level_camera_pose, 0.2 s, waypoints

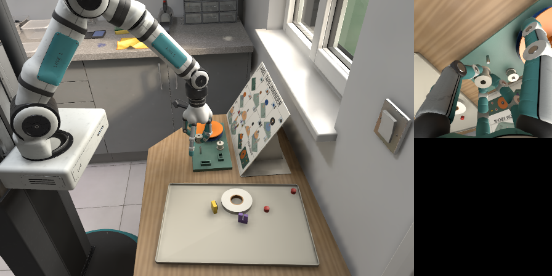R -47 716 945, 0 100 -1, 100 0 6, 16, tips 0 -15 146, 90 -29 145, 9 14 146, -10 14 147, -89 -29 145. Base. Camera 820, -1 60 80, 100 2 0
R488679486500600499600500506016t500500500i500500500m500500500r500500500l500500500 B500500500

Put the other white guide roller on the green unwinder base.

R489684489500600500600500510002t500517489i500499500m491485490r510486490
